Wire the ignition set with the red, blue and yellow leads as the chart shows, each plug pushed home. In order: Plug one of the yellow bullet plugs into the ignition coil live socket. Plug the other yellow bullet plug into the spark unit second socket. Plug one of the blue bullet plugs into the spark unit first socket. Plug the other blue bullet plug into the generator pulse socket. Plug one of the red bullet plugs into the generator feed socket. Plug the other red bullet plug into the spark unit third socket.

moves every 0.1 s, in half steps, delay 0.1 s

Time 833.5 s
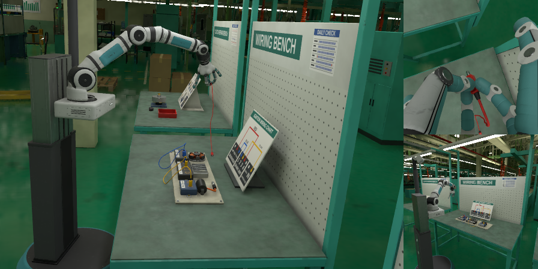C516 R520587857528585544546528416004t500496638i589471645m512506642r488506642l405469643e417521776

R497468507497500488500r517494490
R498484501498502494500m482493489
hold
Rr518494490
hold
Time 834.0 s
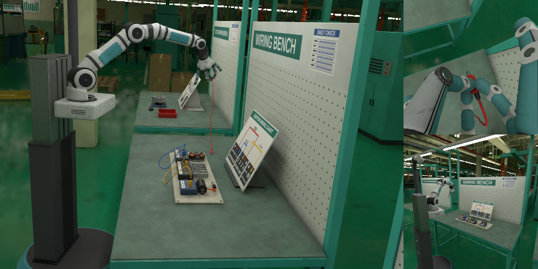C516 R520581859534584541547523415004t500496638i589471645m512506642r488506642l405469643e414518777

R496496498
Rt500502498
R496496498
R494496499m481494489
Rt500502499
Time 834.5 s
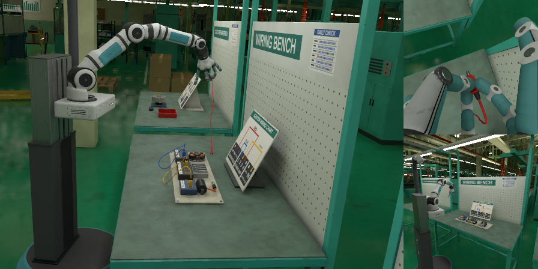C516 R520581859534584541547523415004t500496638i589471645m512506642r488506642l405469643e414518777

hold
R498498497r519494490
hold
hold
hold
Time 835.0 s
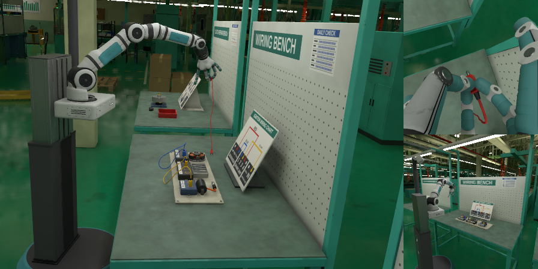C516 R520581859534584541547523415004t500496638i589471645m512506642r488506642l405469643e414518777

R493500486492502496500m480494488
R487506470484504491500r519495489
R478516447477506491500
R474528426473508492500
R471538415471508493500r520495489
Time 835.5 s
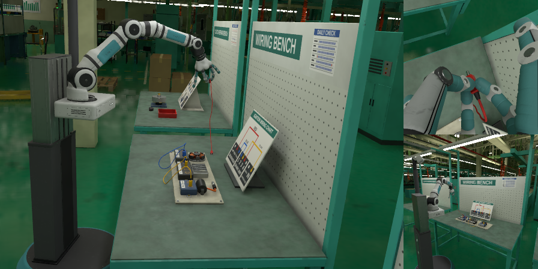C516 R517584850540587529545509411004t500496638i589471645m512506642r488506642l405469643e410514775

R472542413472506495500t500501500
R472544413473506496500
R472544413476506500500m479494488
R470546414478504500500
R470546414478504500500
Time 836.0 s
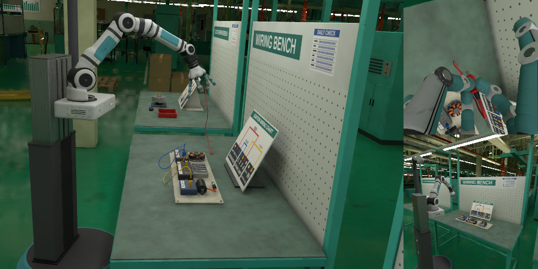C516 R510597826544590505540486410004t500496639i589471645m512506642r488506642l405469643e403506770

R470546414478504500500m479494487
R471546415481504501500
R472548417481502501500
R472548417481502501500r521495488
R471550415482502502500
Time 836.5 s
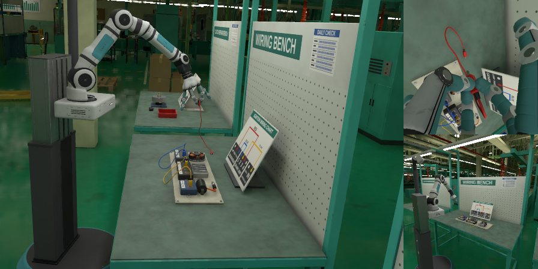C516 R503611802544589488538469413004t500496639i589471645m512506642r488506642l405469643e400502765

R471550415483502504500m478494487
R472550417483502504500
R472550417483502504500
R474552419483500504500
R474554419486500505500t501500500
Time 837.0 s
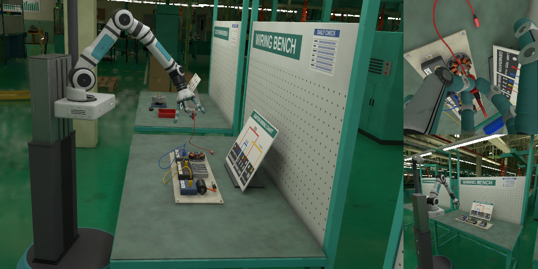C516 R496625779540588473538457418004t500496639i589471645m512506642r488506642l405469643e402502762

R474554419486498505500
R474554419486498505500m478493486
R473558422488498503500r522495488
R475560425488494503500
R479554437491492504500m477494486
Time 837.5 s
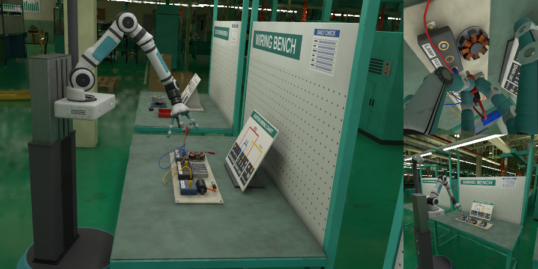C516 R489642757537585463542449425004t500496639i589471645m512506642r489506642l405469643e408505759

R482546452492492503500
R488534472496490501500
R493524486497490499500
R495512493498494501500
Rt500500501
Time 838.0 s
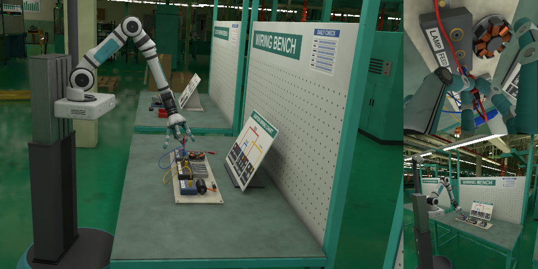C516 R486652748539584462550446432004t500496639i589471645m512506642r488506642l405469643e414510757

Rm477493486
hold
Rr523495487
Rm476493485
R499498498
hold
R499498498
hold
R499498498
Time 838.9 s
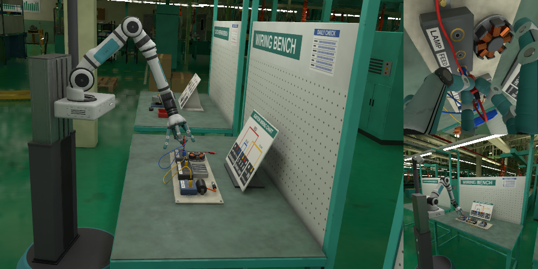C516 R486652748539584462550446432004t500496639i589471645m512506642r489506642l405469643e415510757

hold
R499506498500498500500t500499500
R497516499498496501500
R497526499498496501500
R497530499498496501500
R496524498m475494485
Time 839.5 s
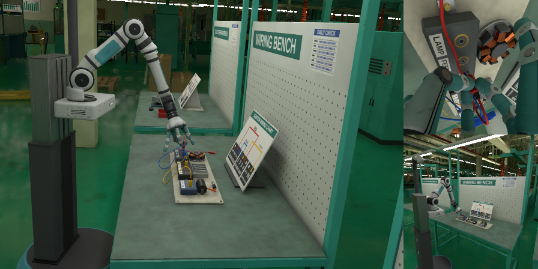C516 R486657748539584462552446434005t500495639i589471645m512506642r489505642l405469643e417513758

R496518498500498500500
R497512499r524495487
R497508499
R499506498t500499501
R499506498t500508494m487492492r513492492
